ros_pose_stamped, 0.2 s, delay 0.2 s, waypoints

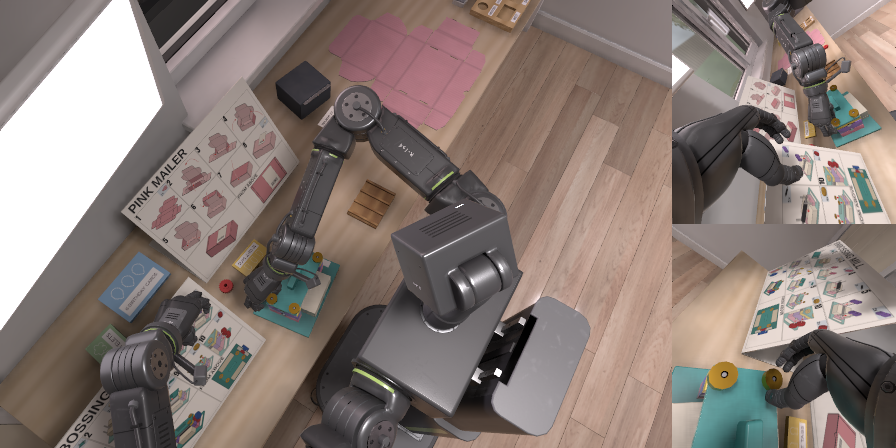R 374 91 112, 0 0 -100, 36 93 0, 31, tips 12 13 105, 20 57 105, 5 58 105, -8 35 49, -19 34 45. L 402 221 323, 0 0 -100, -38 92 0, 40, tips 12 -13 104, 20 -66 105, 6 -66 105, -8 -34 55, -18 -33 50. Base. Camera 123 236 1178, 19 -34 -92, -85 -53 2
right_pose: {position: {x: 0.3742, y: 0.0906, z: 0.1122}, orientation: {x: 0.182, y: 0.983, z: -0.001, w: 0.002}}
right_gripper: {position: 0.0315}
right_thumb: {thumb_x: 0.0120, thumb_y: 0.0134, thumb_z: 0.1045}
right_index: {index_x: 0.0196, index_y: 0.0573, index_z: 0.1048}
right_middle: {middle_x: 0.0053, middle_y: 0.0577, middle_z: 0.1047}
right_ring: {ring_x: -0.0082, ring_y: 0.0350, ring_z: 0.0489}
right_little: {little_x: -0.0188, little_y: 0.0341, little_z: 0.0447}
left_pose: {position: {x: 0.4016, y: 0.2215, z: 0.3233}, orientation: {x: 0.194, y: -0.981, z: 0.002, w: 0.000}}
left_gripper: {position: 0.0400}
left_thumb: {thumb_x: 0.0124, thumb_y: -0.0132, thumb_z: 0.1042}
left_index: {index_x: 0.0203, index_y: -0.0658, index_z: 0.1052}
left_middle: {middle_x: 0.0055, middle_y: -0.0658, middle_z: 0.1051}
left_ring: {ring_x: -0.0082, ring_y: -0.0339, ring_z: 0.0553}
left_little: {little_x: -0.0178, little_y: -0.0327, little_z: 0.0501}
base: {forward: 0.0000, left: 0.0000, turn_left: 0.000}

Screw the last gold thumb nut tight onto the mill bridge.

right_pose: {position: {x: 0.3634, y: 0.0956, z: 0.1114}, orientation: {x: 0.182, y: 0.983, z: 0.001, w: 0.002}}
right_gripper: {position: 0.0151}
right_thumb: {thumb_x: 0.0157, thumb_y: 0.0214, thumb_z: 0.1034}
right_middle: {middle_x: 0.0053, middle_y: 0.0578, middle_z: 0.1047}
right_ring: {ring_x: -0.0083, ring_y: 0.0350, ring_z: 0.0489}
right_little: {little_x: -0.0179, little_y: 0.0342, little_z: 0.0438}
left_pose: {position: {x: 0.4012, y: 0.2218, z: 0.3233}, orientation: {x: 0.194, y: -0.981, z: 0.002, w: 0.000}}
left_gripper: {position: 0.0397}
left_thumb: {thumb_x: 0.0128, thumb_y: -0.0125, thumb_z: 0.1042}
left_index: {index_x: 0.0203, index_y: -0.0659, index_z: 0.1052}
left_middle: {middle_x: 0.0055, middle_y: -0.0659, middle_z: 0.1051}
left_ring: {ring_x: -0.0082, ring_y: -0.0340, ring_z: 0.0551}
left_little: {little_x: -0.0176, little_y: -0.0327, little_z: 0.0503}
base: {forward: -0.0003, left: -0.0007, turn_left: 0.000}
